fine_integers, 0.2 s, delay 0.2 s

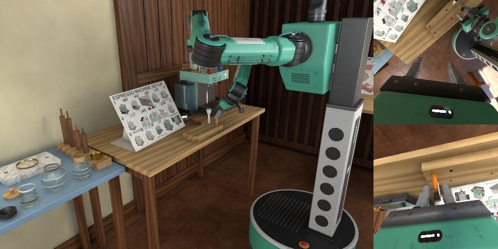R 480 150 86, 57 0 -82, 1 100 1, 33. L 454 362 405, 1 0 -100, -76 -65 -1, 64. Base. Camera -387 1460 628, 60 -72 -35, -77 -64 -2
47997,14972,8572,97,25372,62,3348,45378,36167,40516,-28478,13226,-174,6447,0,0,0

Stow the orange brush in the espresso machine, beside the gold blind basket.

49088,14921,7004,85,25364,89,3348,45354,36174,40522,-28479,13225,-175,6446,-9,-3,-2
